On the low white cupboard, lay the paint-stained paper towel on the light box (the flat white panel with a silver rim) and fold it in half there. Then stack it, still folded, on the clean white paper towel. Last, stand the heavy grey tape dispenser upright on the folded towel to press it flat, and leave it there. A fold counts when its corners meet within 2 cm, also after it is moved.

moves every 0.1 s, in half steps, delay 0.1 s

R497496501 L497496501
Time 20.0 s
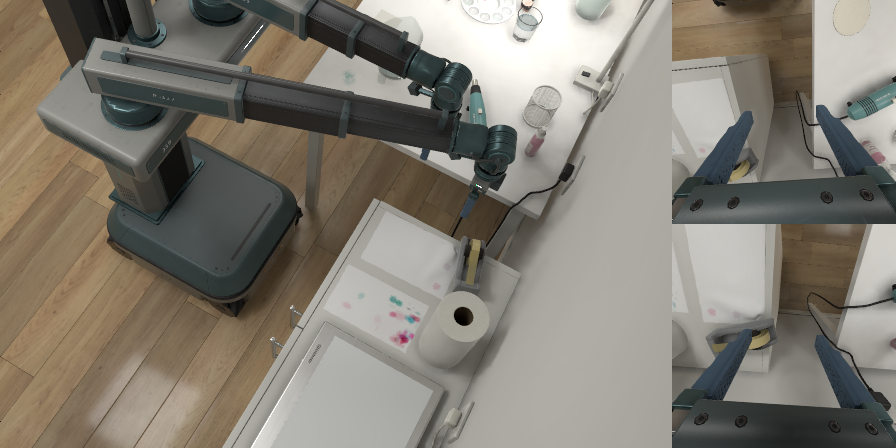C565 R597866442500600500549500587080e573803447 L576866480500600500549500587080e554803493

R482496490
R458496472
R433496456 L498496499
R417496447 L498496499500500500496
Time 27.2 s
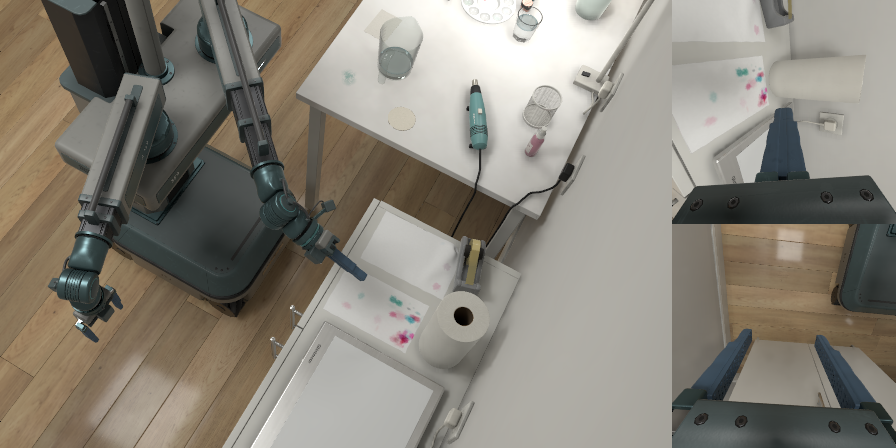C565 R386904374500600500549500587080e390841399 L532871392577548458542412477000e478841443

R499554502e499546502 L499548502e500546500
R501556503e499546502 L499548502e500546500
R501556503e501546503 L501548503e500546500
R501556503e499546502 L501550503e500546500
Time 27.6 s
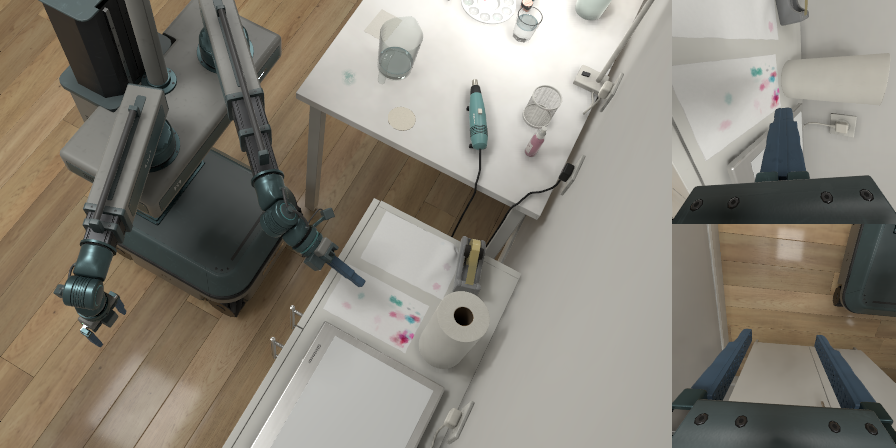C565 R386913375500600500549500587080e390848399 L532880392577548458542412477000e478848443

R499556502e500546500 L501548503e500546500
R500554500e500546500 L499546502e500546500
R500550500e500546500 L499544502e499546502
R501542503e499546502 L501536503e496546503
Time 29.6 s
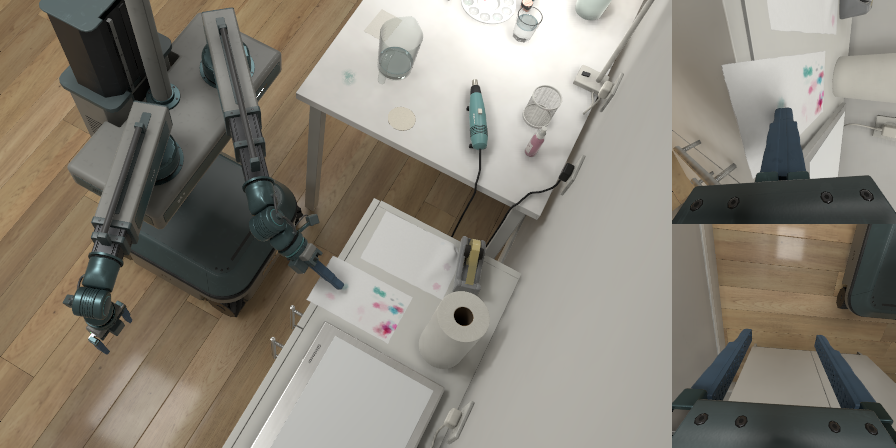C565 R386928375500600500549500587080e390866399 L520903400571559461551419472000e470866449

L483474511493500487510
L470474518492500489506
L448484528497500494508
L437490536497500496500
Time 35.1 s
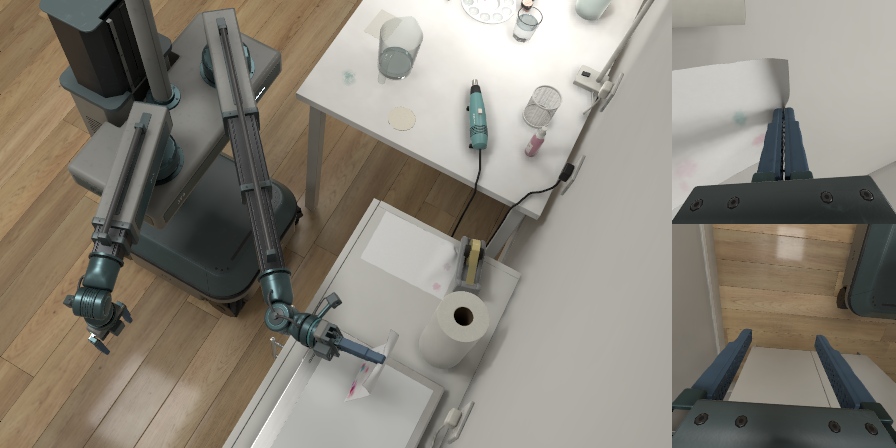C565 R386929375500600500549500587080e390866399 L542844334582464455469407518002e488866386

L574496431
L569496445
L560496458
L533496477
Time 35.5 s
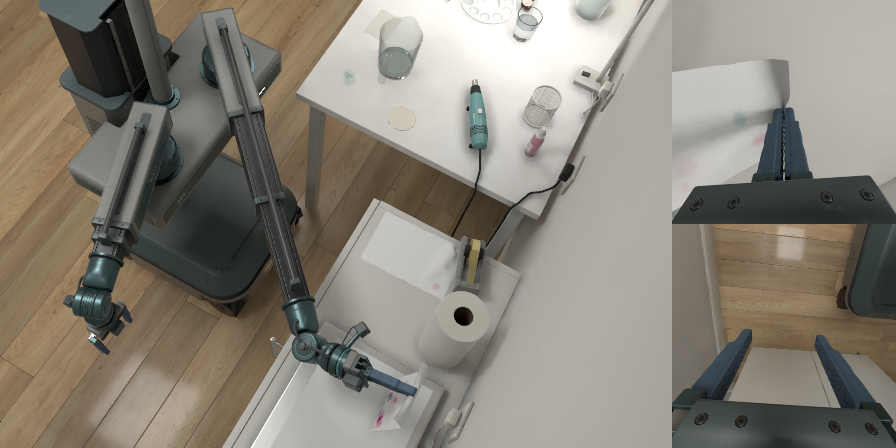C565 R386929375500600500549500587080e390866399 L555844321582464455469407518002e498866375

L513496493
hold
hold
hold
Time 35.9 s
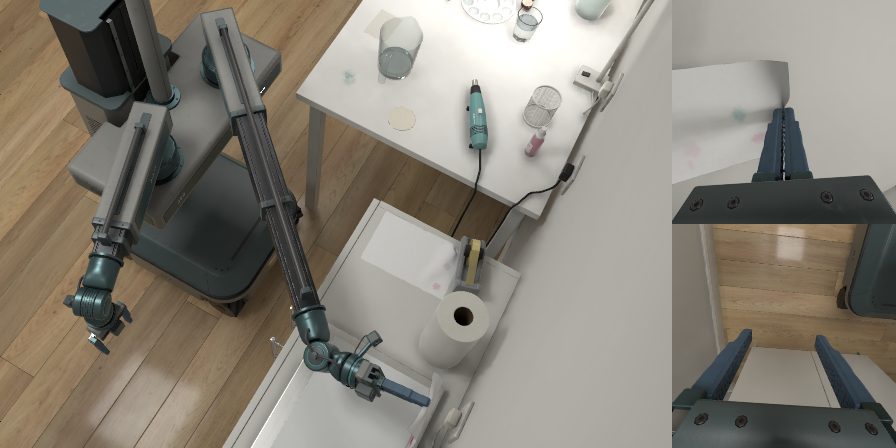C565 R386929375500600500549500587080e390866399 L560844318582464454469407518002e503866371

hold
hold
hold
hold
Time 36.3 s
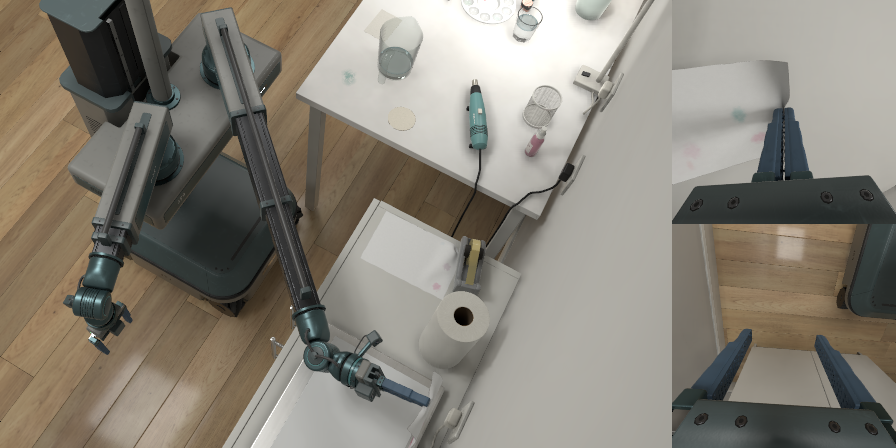C565 R386929375500600500549500587080e390866399 L560844318582465454469407518002e503866371

hold
hold
hold
hold
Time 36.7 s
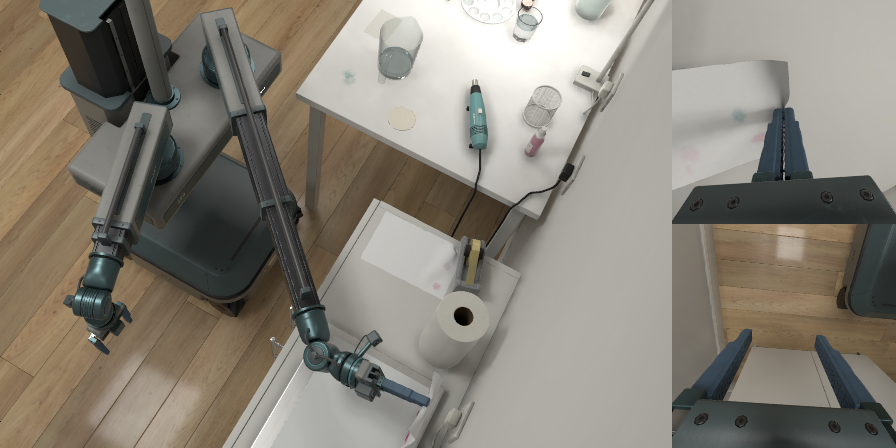C565 R386929375500600500549500587080e390866399 L560844318582465454469407518002e502866371

hold
hold
hold
L468506521503500504500
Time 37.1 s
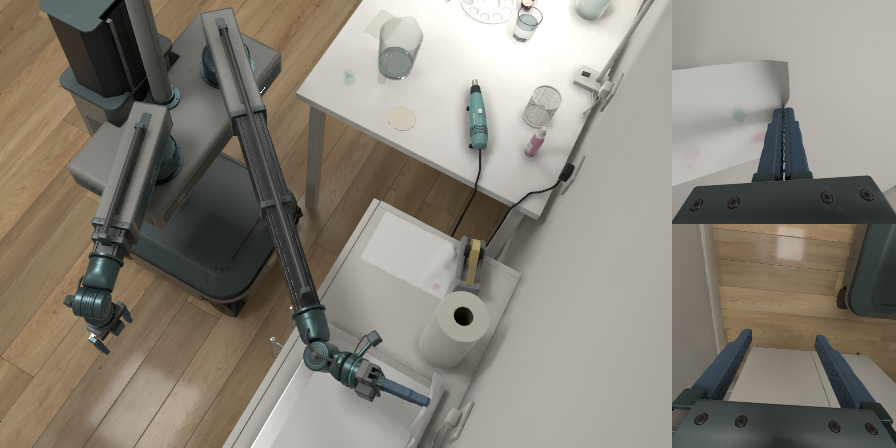C565 R386929375500600500549500587080e390866399 L560844318582465454469407518002e502866371

L438518539504500509500
L418534549509500516500
L419548547513500521500
L424562543515500527500
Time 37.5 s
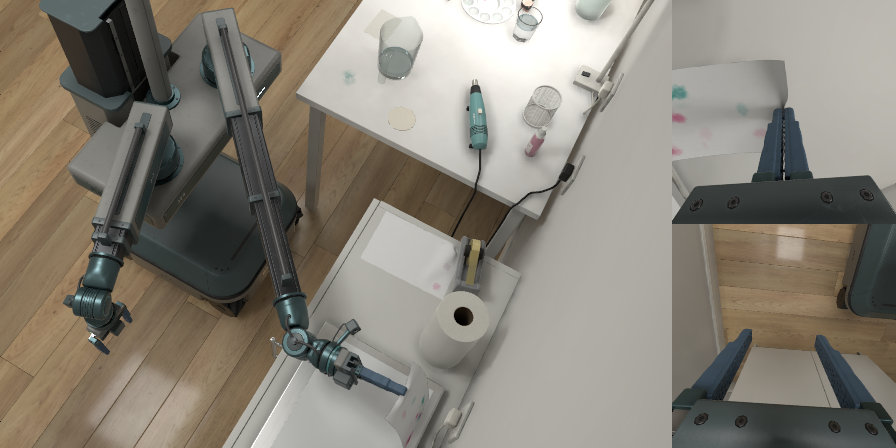C565 R386929375500600500549500587080e390866399 L545851326585476452479403511002e488866381

L429572541517500532500
L436578538518500533500
L440580535518500533500
L443582533517498535500
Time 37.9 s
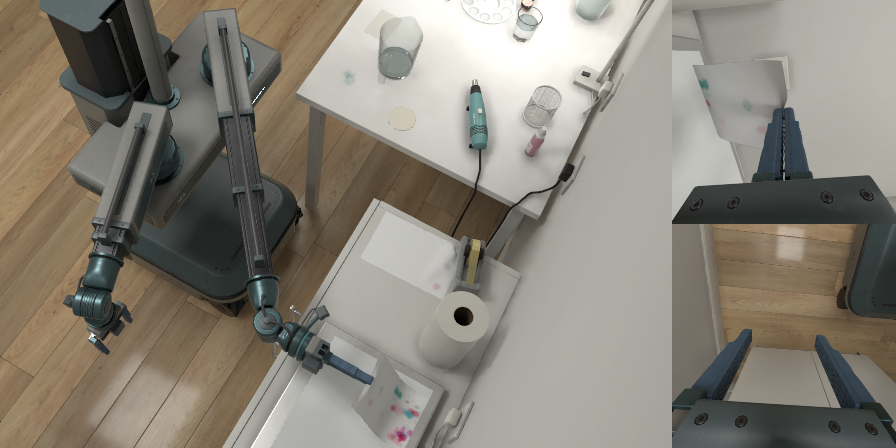C565 R386929375500600500549500587080e390866399 L531867334587502451501400499002e474866390

L446582532517498535500
L447582530520500534500
L447580530520500534500
L451572530517500532500
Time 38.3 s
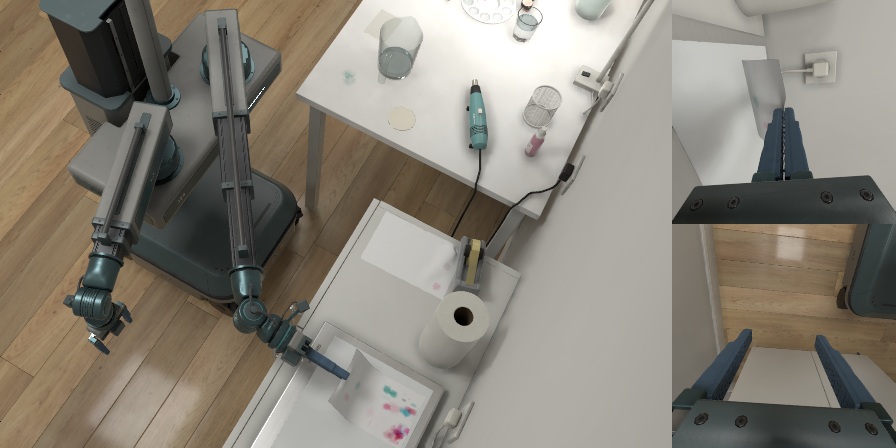C565 R386929375500600500549500587080e390866399 L521882340584526453522403487002e467866394

L456564526514500528500
L465550522513500523500
L475536516509500516500
L488518509504500509500
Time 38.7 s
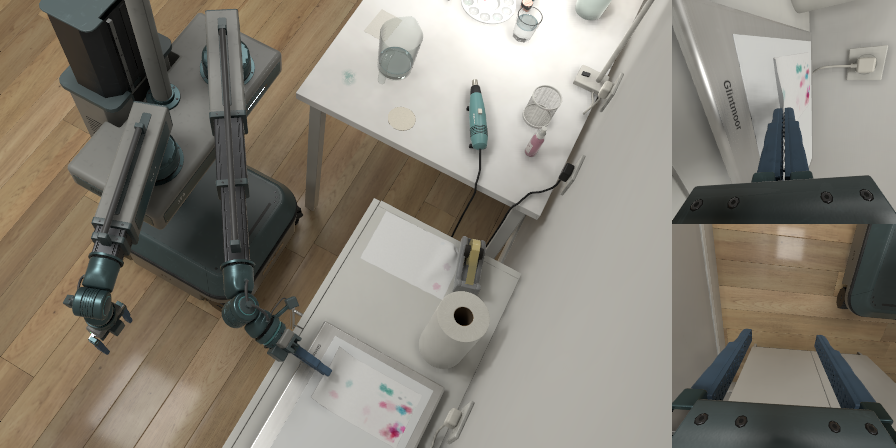C565 R386929375500600500549500587080e390866399 L512895345577546457540411477002e462866397

hold
hold
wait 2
L499494502498500499510
L498490504499500497508
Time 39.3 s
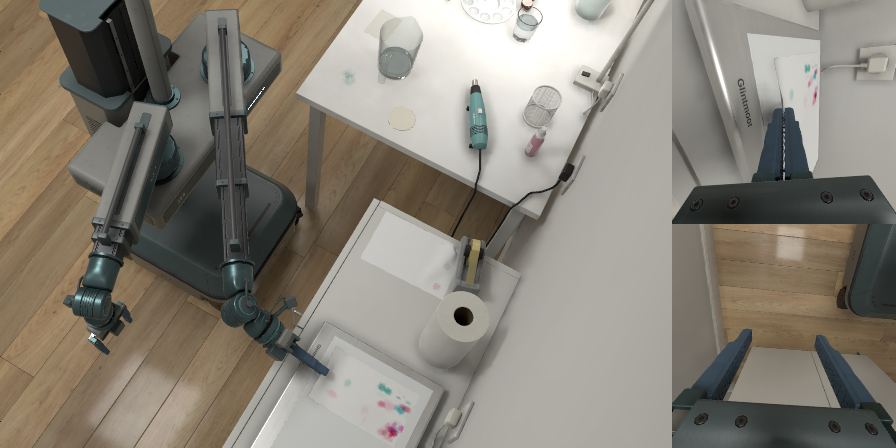C565 R386929375500600500549500587080e390866399 L512896345577548457541412477002e462866397

L492490507499500497500
L488492509499500497500
L476490514497500496500
L469488519497500496500
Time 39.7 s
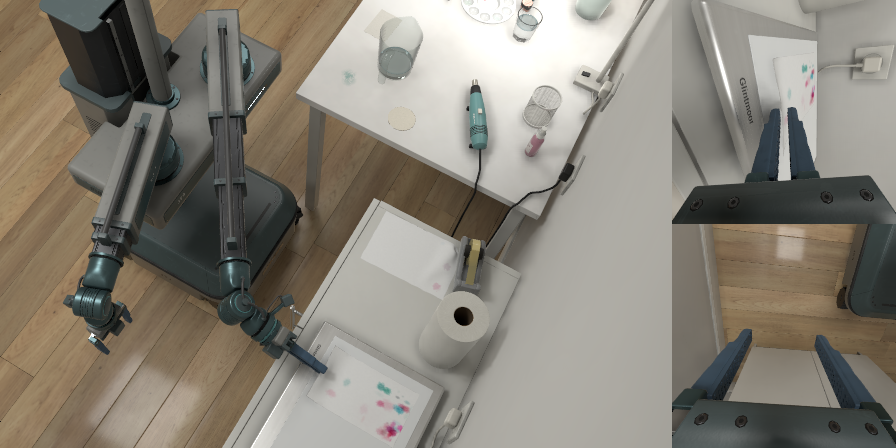C565 R386929375500600500549500587080e390866399 L510895346578546457540411477009e461866399

L466482520497500494500
L472480517495500493500
L485484510
hold
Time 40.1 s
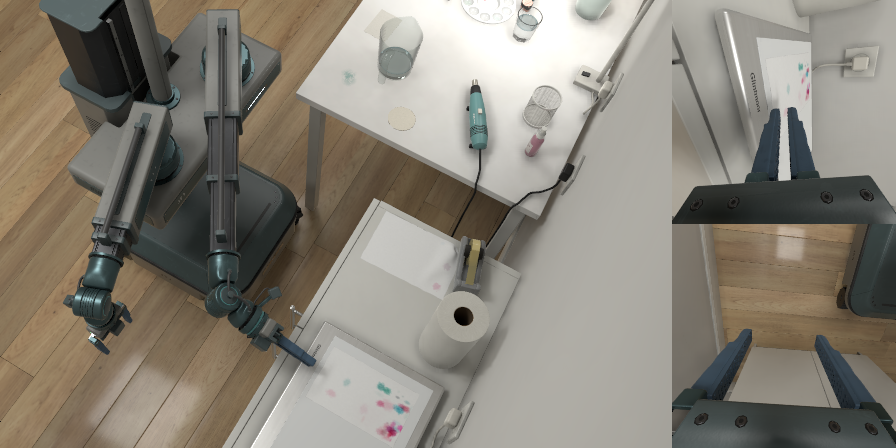C565 R386929375500600500549500587080e390866399 L504892349579541455536409480009e454866403

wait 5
L499496502
hold
hold
L526492487499500497497
L552492472499500497491
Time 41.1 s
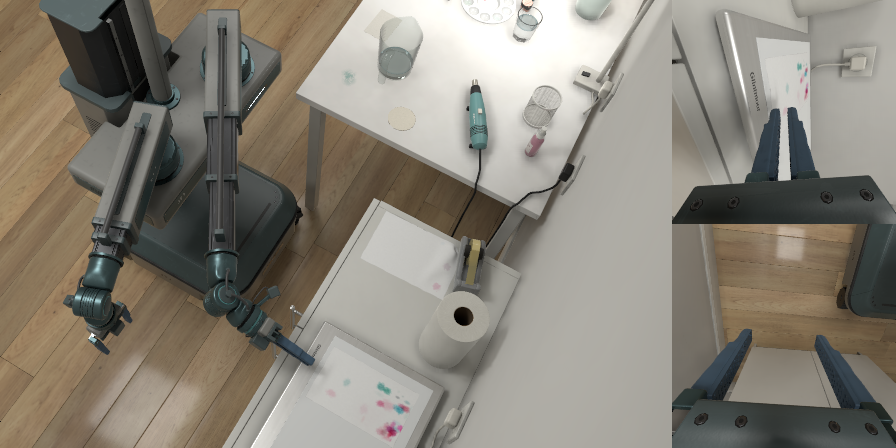C565 R386929375500600500549500587080e390866399 L504891349580540455535409480009e454866403

L562510466503500506500
L555532471507500516500
L535534483509500516500
L515524494507500513500
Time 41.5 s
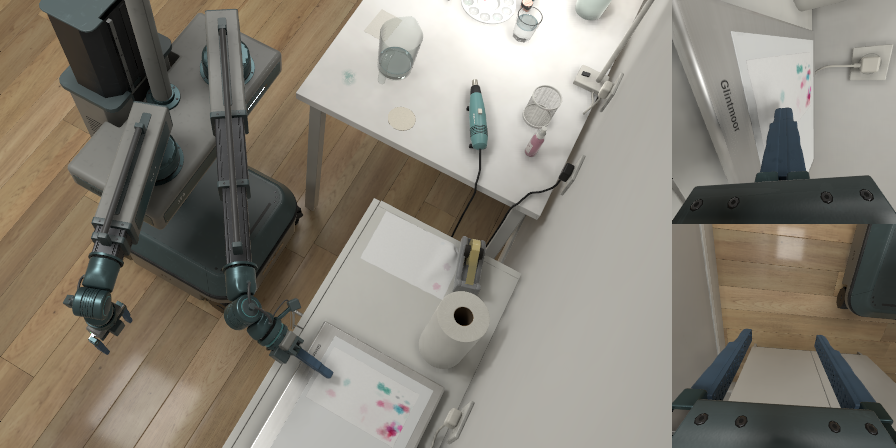C565 R386929375500600500549500587080e390866399 L516896342577548457542412476000e466866395

L493510505
L479504513
L462504523
L451504528
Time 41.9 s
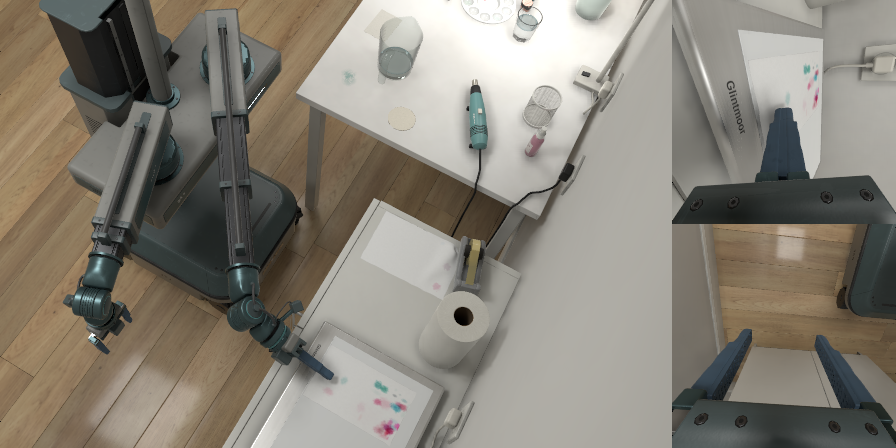C565 R386928375500600500549500587080e390866399 L513897344576550457543413475000e464866396

L447504530
L452504529
L457504524
L466498520
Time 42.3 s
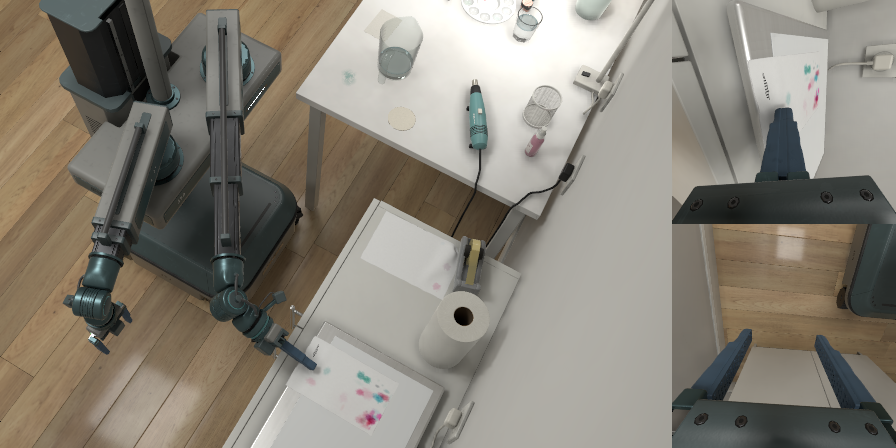C565 R386929375500600500549500587080e390866399 L504897349575550457543413475000e457866400

L479486513496500495500
L485472510492500489510
L479472513494500490506
L468482521497500494508
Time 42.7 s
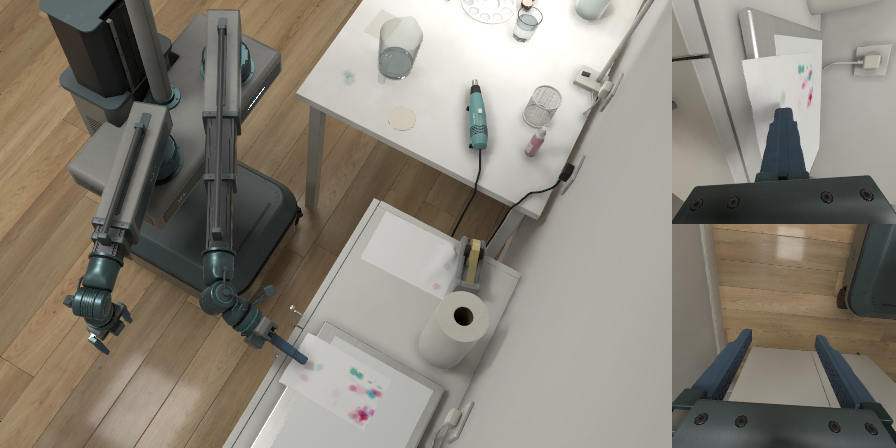C565 R386929375500600500549500587080e390866399 L499894352578544456539410478000e450866405

L461490524
L460494523500500500530
L466514520505500507500
L475532516509500516500
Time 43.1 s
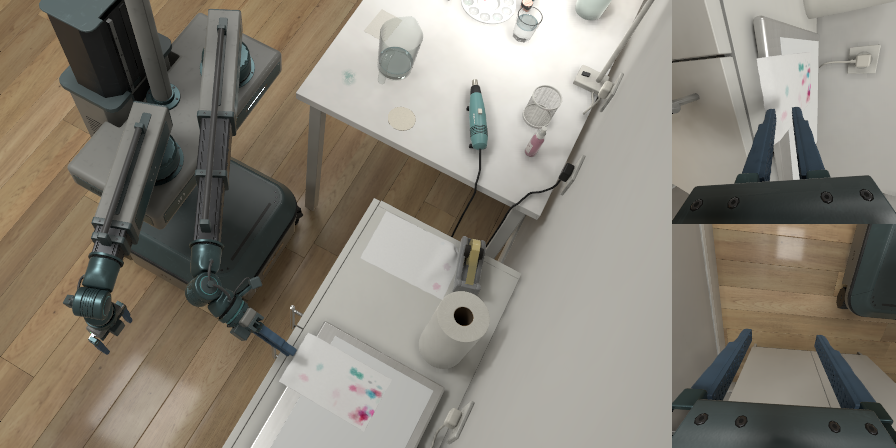C565 R386929375500600500549500587080e390866399 L491894356578545456539411478030e444866409

L488526509
hold
hold
hold
L516502493502500501500
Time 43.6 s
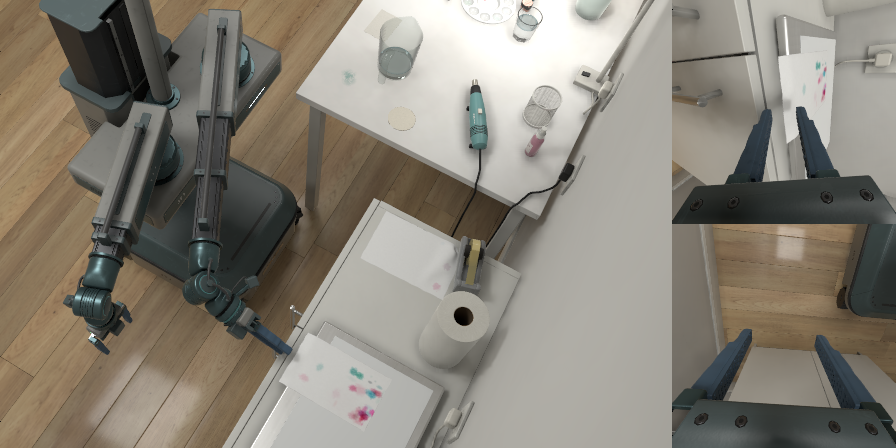C565 R386929375500600500549500587080e390866399 L489898357575551458544414475030e444866409

L532504483501500503500
L538502480501500503500
L531498485
L517496494
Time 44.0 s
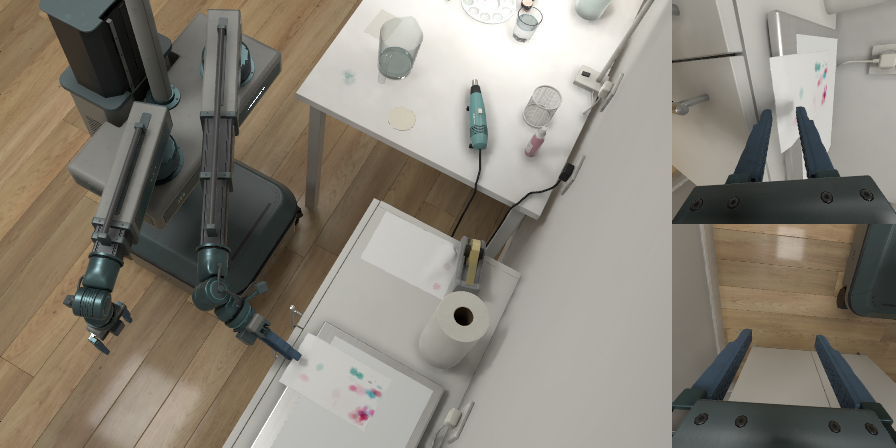C565 R386929375500600500549500587080e390866399 L495899354574552458545415474030e449866406

L505496498
hold
L501496503500500500470
hold
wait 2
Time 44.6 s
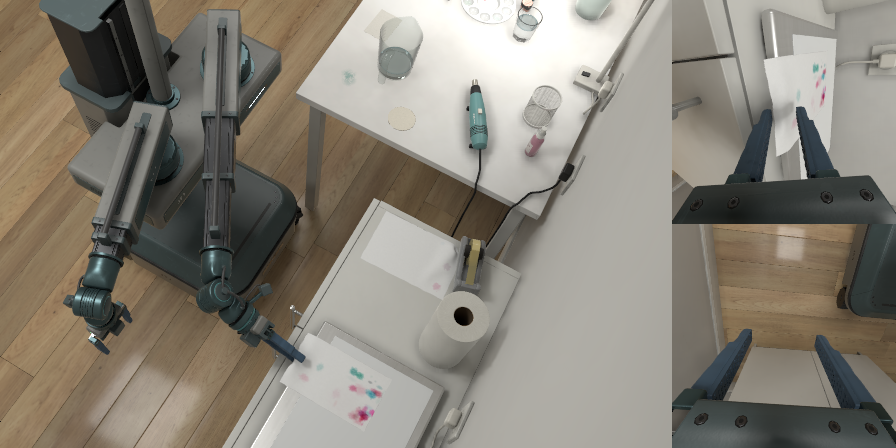C565 R386929375500600500549500587080e390866399 L497899353574552458545415474030e450866405

hold
hold
hold
hold
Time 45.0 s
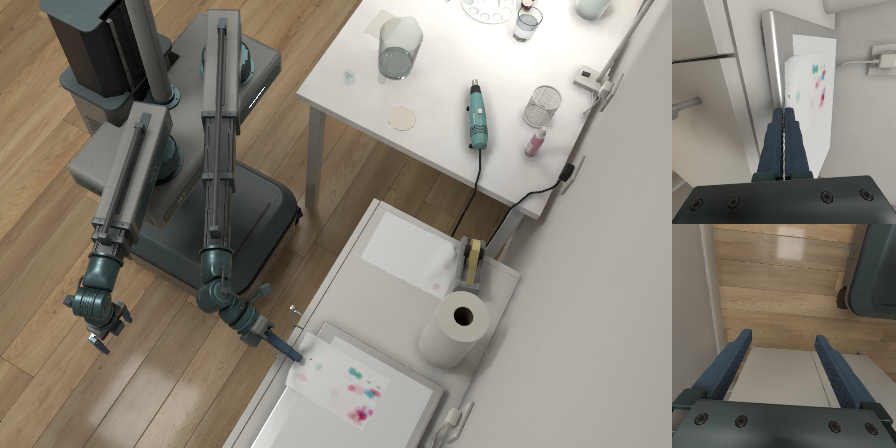C565 R386929375500600500549500587080e390866399 L497899353574552458545415474002e450866405

hold
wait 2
L495474504494500490500
L489450508488500480500
L483434511483500472500
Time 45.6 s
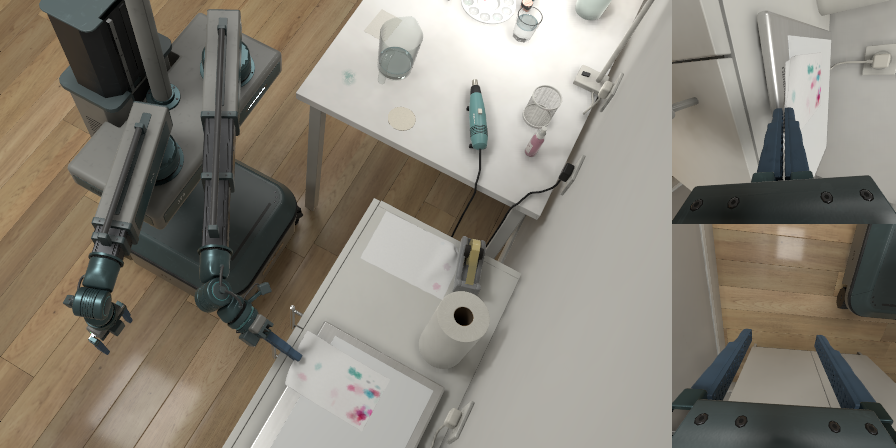C565 R386929375500600500549500587080e390866399 L496896354577548457541412476002e450866406

L480424512482500470500
L476418514482500467500
L473416515482500467500
L476416514482500467500
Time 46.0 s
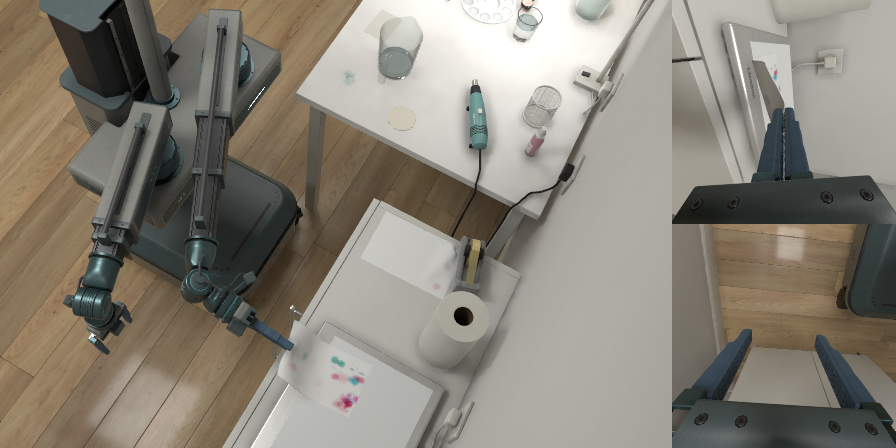C565 R386929375500600500549500587080e390866399 L492881356584525452521403488002e442866411

L478414515482500467500
L481414514482500467500
L481414514482500467500
L480416512482500467500
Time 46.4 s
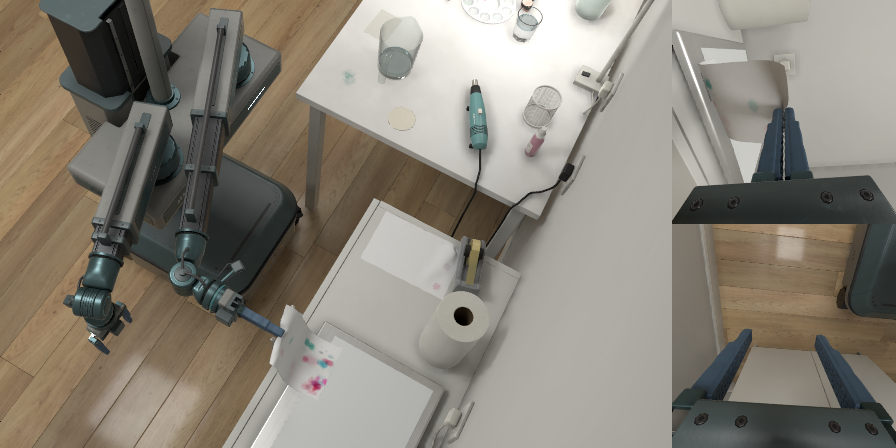C565 R386929375500600500549500587080e390866399 L487863359587495451496400502002e435866415

L483420511482500470500
L485428510484500471500
L488438509486500476500
L492462507492500486500
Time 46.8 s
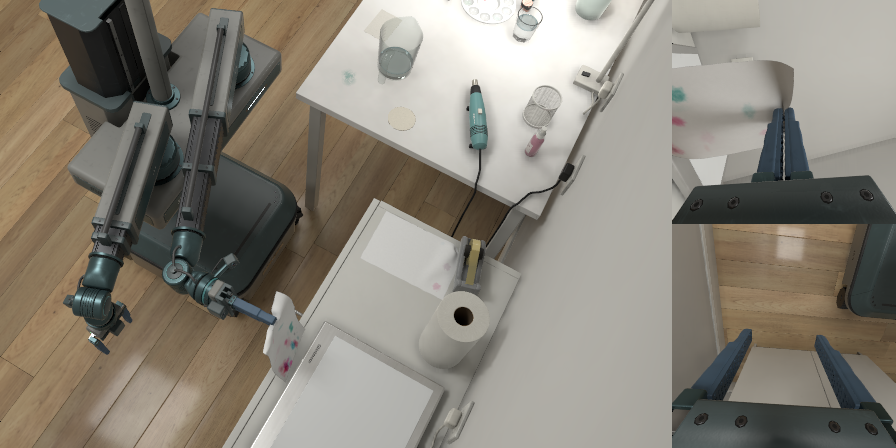C565 R386929375500600500549500587080e390866399 L483849361584473453476404513002e434866416

L495482504497500494500
hold
hold
L502498501
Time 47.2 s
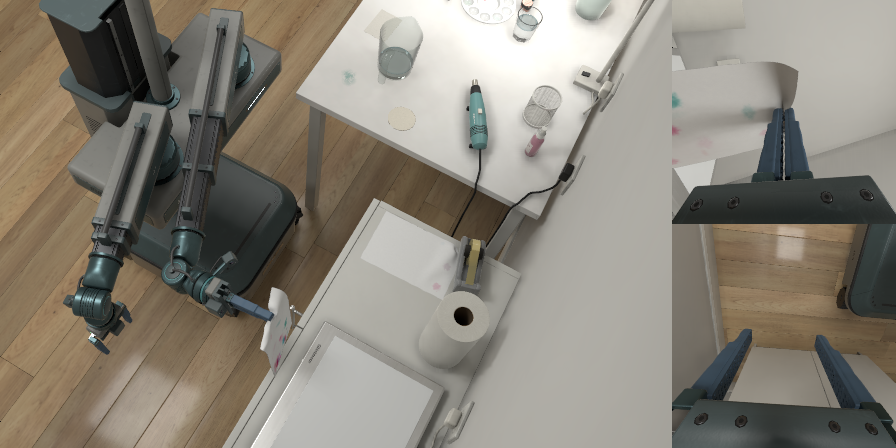C565 R386929375500600500549500587080e390866399 L482847361583470453474405515002e434866416

hold
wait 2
L529508489502498505500
L557520472504498509500
L577522460506500510500
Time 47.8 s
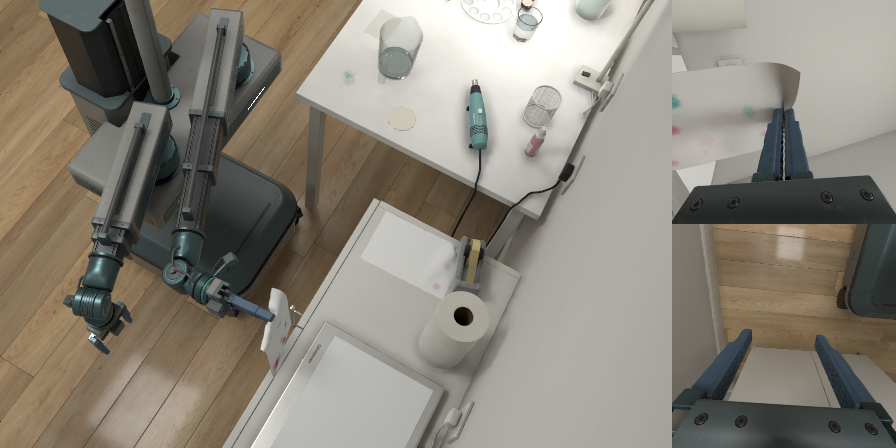C565 R386929375500600500549500587080e390866399 L484848360584471453475404514002e435866415

L583518457504500509500
L586518456504500509500
L584520455506500510500
L583528457507500513500
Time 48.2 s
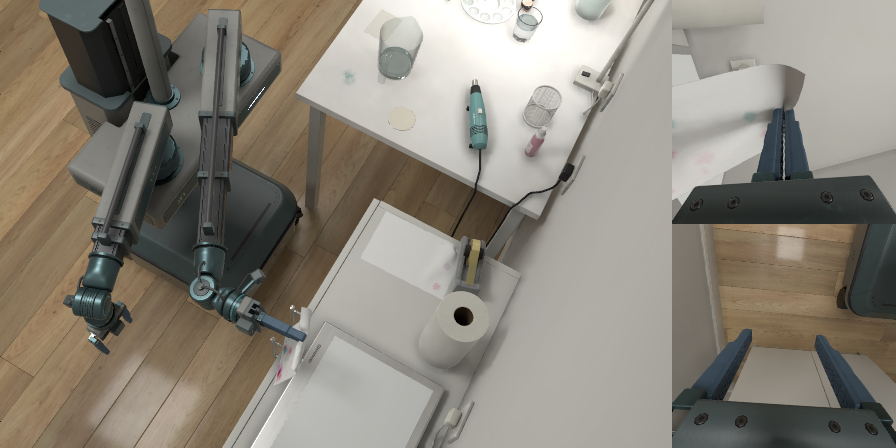C565 R386929375500600500549500587080e390866399 L501853351586479453482402510002e448866406

L583534457507500516500
L580540458509502516500
L579542459511502517500
L576542462511500517500
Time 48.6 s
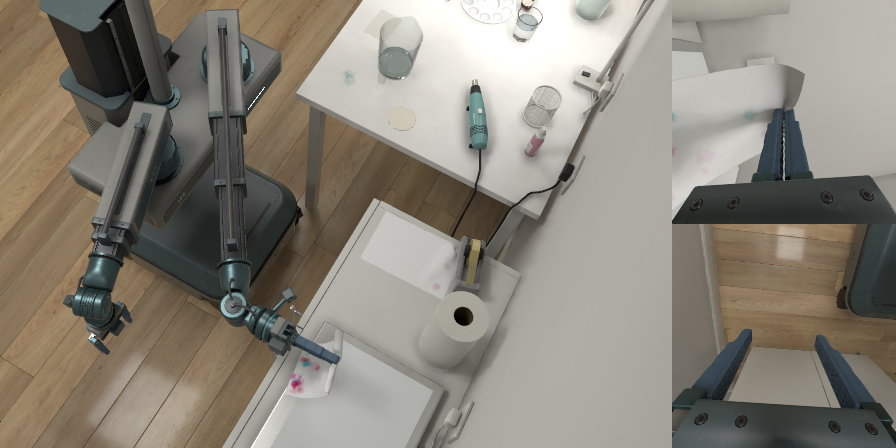C565 R386929375500600500549500587080e390866399 L519860341587490452492400505002e463866397

L570542463510500519500
L560538469509500516500
L548530476507500513500
L528516486
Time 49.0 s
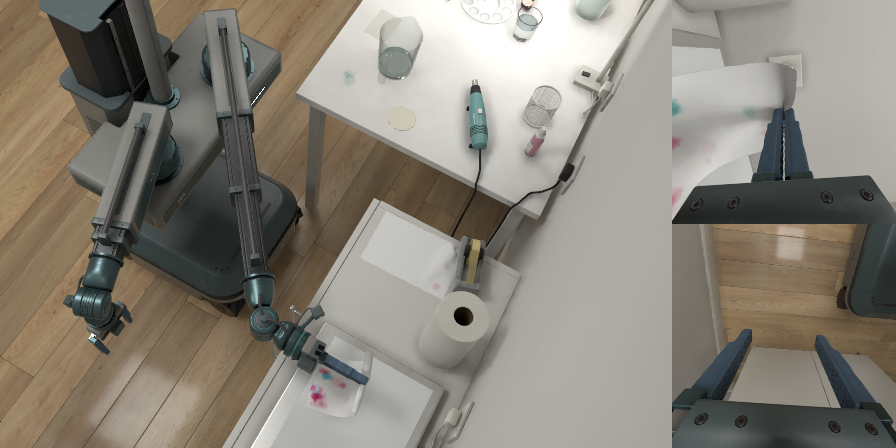C565 R386929375500600500549500587080e390866399 L535870332587506451505400497002e478866387

L509504496501500503500
hold
hold
hold
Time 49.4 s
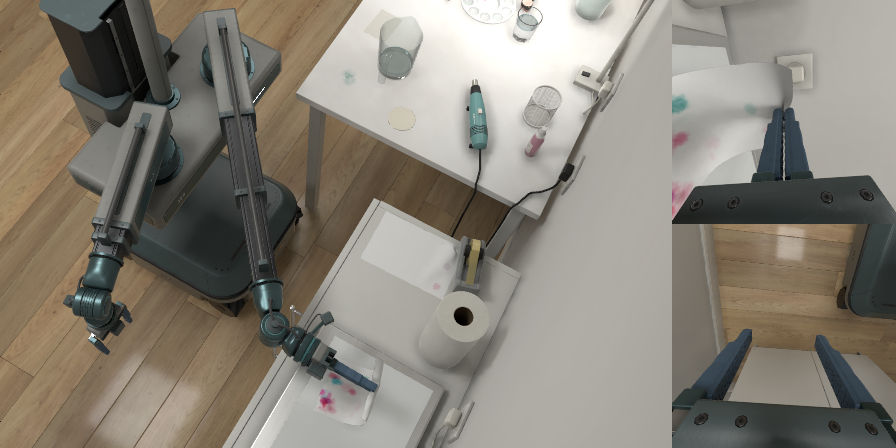C565 R386929375500600500549500587080e390866399 L537871331587508451507400496002e479866386

hold
L471508511502496505500
L443522521506490510500
L426536526509488516500
L426550526511488522500
L432560524512488527500
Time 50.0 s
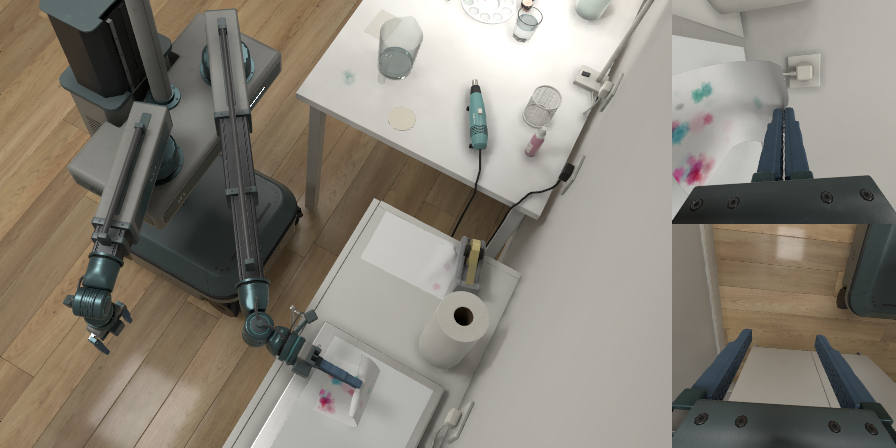C565 R386929375500600500549500587080e390866399 L528876334589515456514401493002e470866387

L445564520513490530500
L462562515511492529500
L474556511511496526500
L484542507509498521500
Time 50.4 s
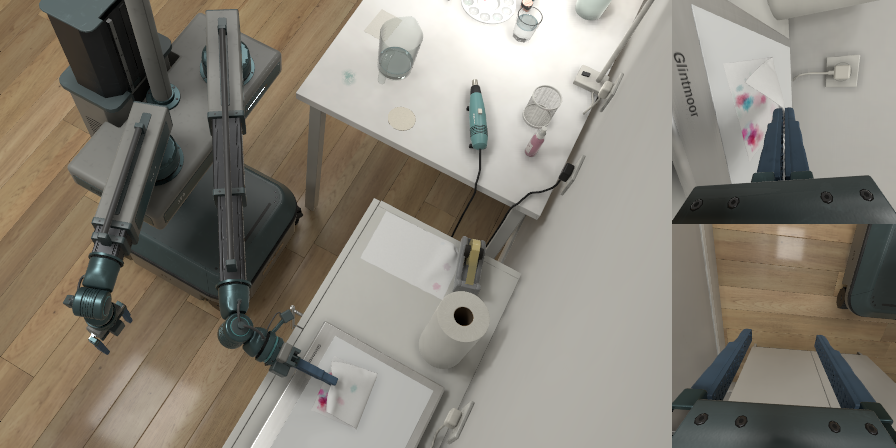C565 R386929375500600500549500587080e391866399 L516888338587536465533407487002e461866385

L491530504505498516500
L496514503
L499504502501500503500
hold
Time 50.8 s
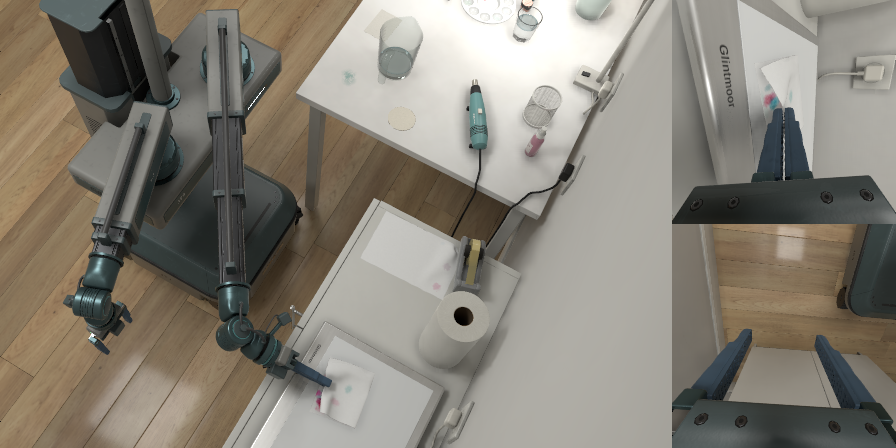C565 R386929375500600500549500587080e390866399 L514896339582547468544412483002e461866384

hold
L505476498496500491500
L511456497492500482500
L516448495490500476500
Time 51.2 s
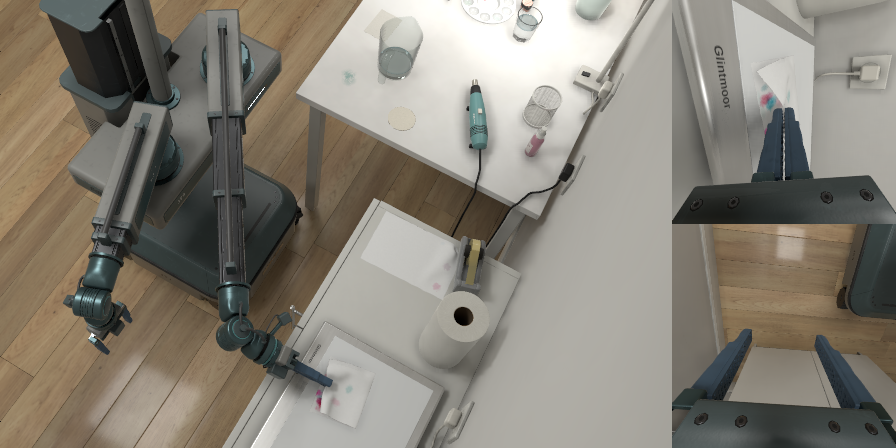C565 R386929375500600500549500587080e390866399 L514893338584543467540410484002e461866384

L518450496492500477500
L513466498
hold
L502494501498500499500
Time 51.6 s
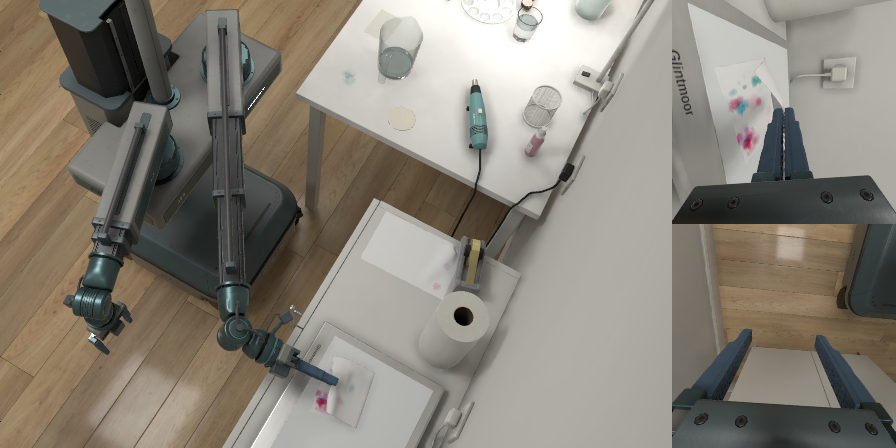C565 R386929375500600500549500587080e390866399 L517886337588531465529405488002e461866384

hold
hold
L531498490500498500500
L563500477502496501500
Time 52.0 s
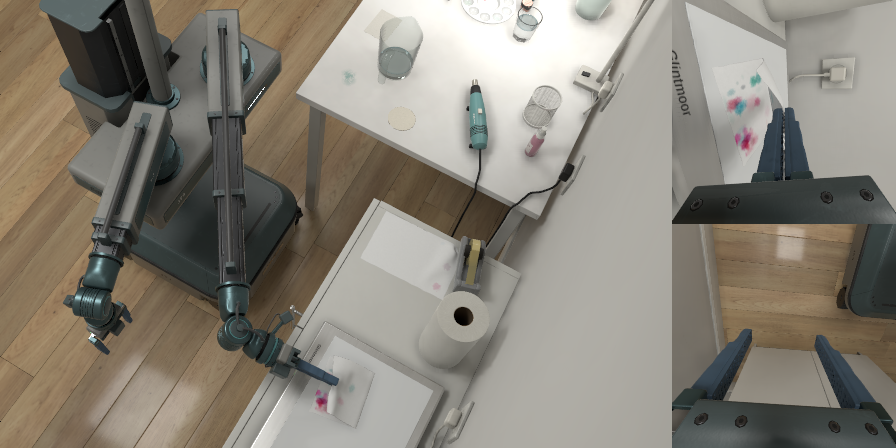C565 R386929375500600500549500587080e390866399 L518886337588531465529405489002e461866384

L574510473503496506500
L563516477502498508500
L538512489501500507500
hold
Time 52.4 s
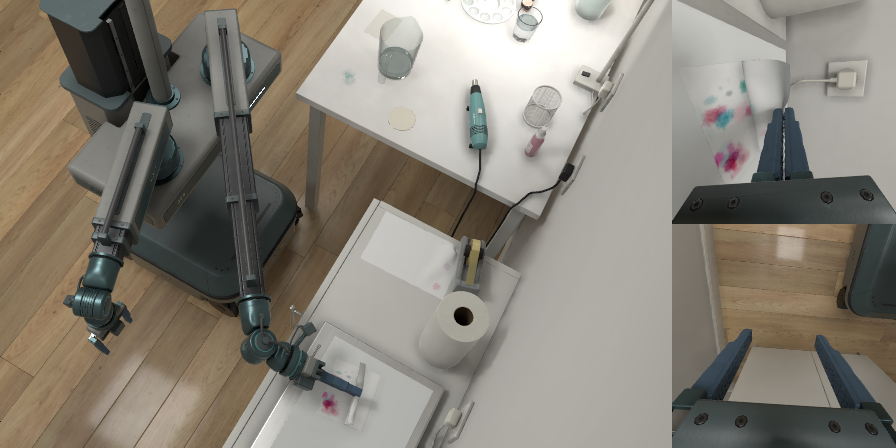C565 R386929375500600500549500587080e390866399 L532889331588536468534407488002e474866377

hold
hold
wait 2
R499494502 L499492502
R499482502e500486500 L499482502e499486497
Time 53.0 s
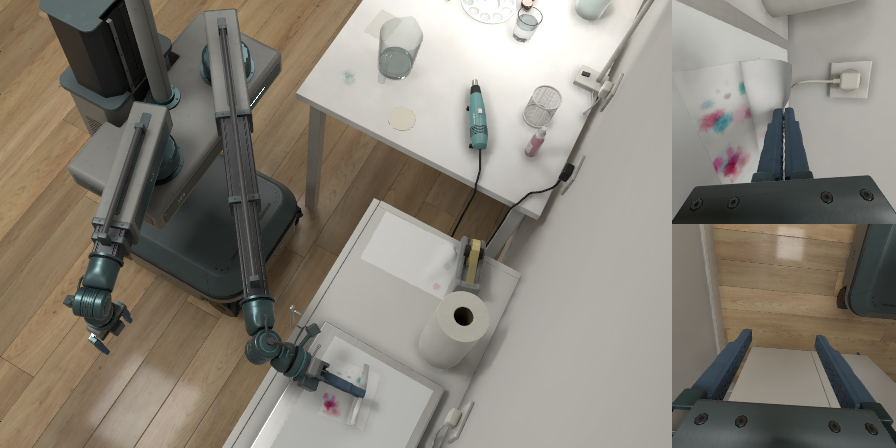C565 R386928375500600500549500587080e390866399 L532889331588536468534407488002e474866377

R499466502e500470500 L501466503e501470498
R501448503e500458500 L501450503e498458499
R502438501e500454500 L501438503e498454499
R500436500e500454500 L499438502e496454498
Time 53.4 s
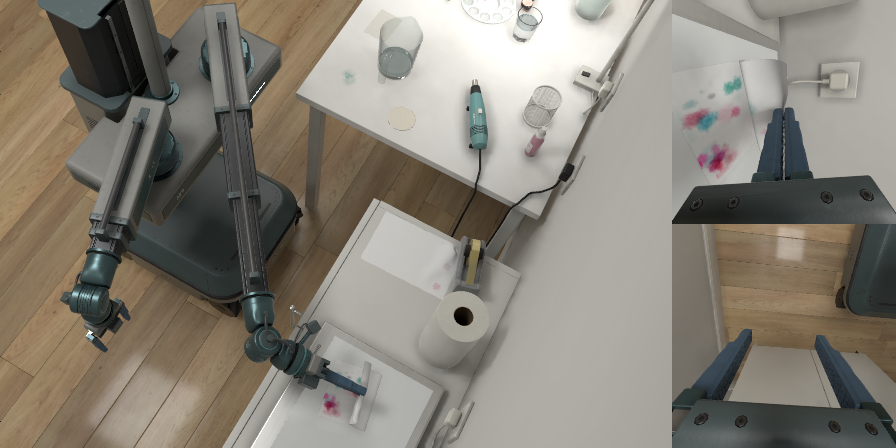C565 R386922375500600500549500587080e390860399 L532882331588536468533407488002e475860377

R499438502e498454499 L499444502e498454499
R499438502e499454502 L499444502e499454497
R501438503e499454502 L501444503e499454497
R499440502e500454500 L501448503e501454498
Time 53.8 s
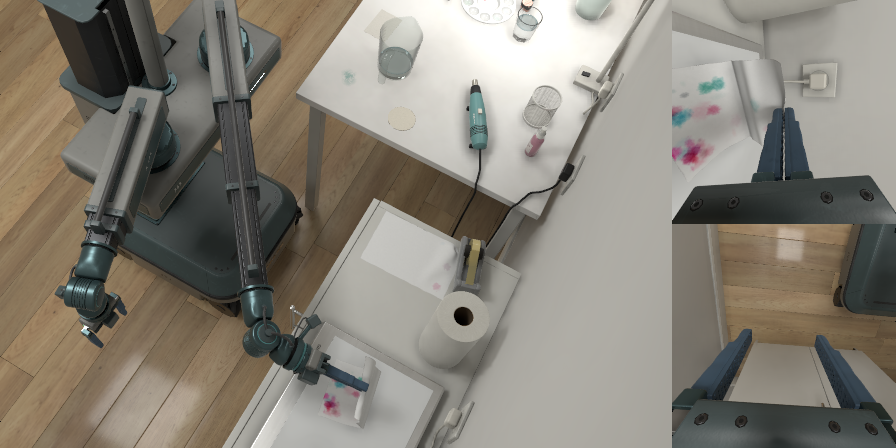C565 R386911374500600500549500587080e390848399 L532870331588535468533406488002e474848377

R499450502e499454502 L501458503e502454496
R499468502e500470500 L499474502e502470496
hold
hold
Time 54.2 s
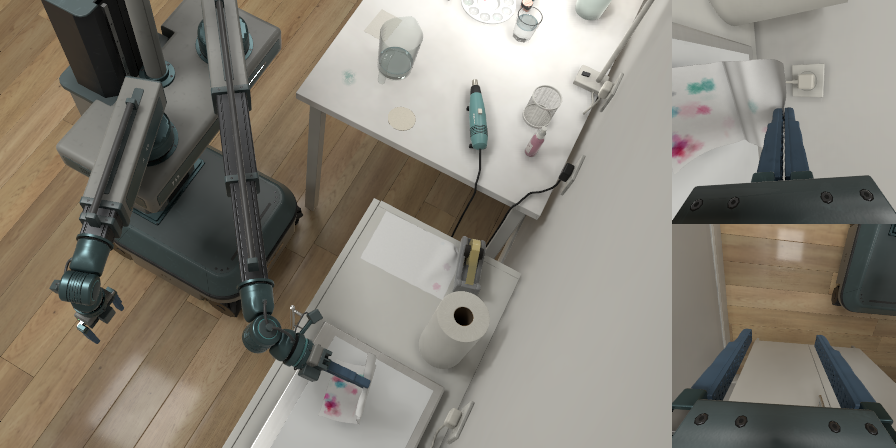C565 R386904375500600500549500587080e390841399 L532864331587536468534407488002e475841377

hold
hold
L495516504504498509500
L490536506507498520500
L484548509509498525500
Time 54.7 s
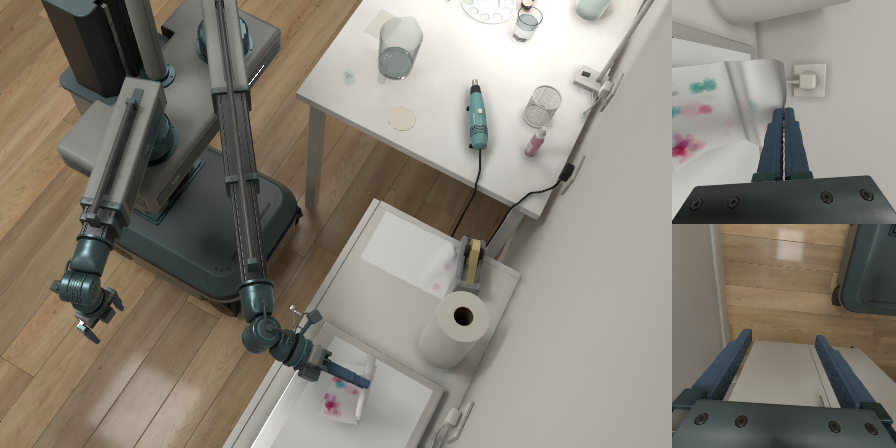C565 R386905374500600500549500587080e390842399 L532866331587538469536408487002e475842377

L475552512510498528500
L465554515510498531500
L456552517510498531500
L456548517510500528500
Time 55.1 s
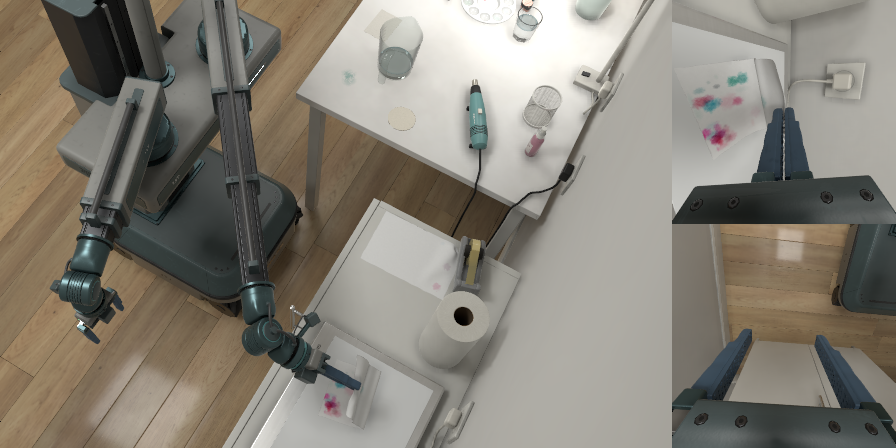C565 R386905374500600500549500587080e390842399 L527877333578556473553417482002e475842376

L462544515510500528500
L471536511507500524500
L477528508506500519500
L487514507503500511500
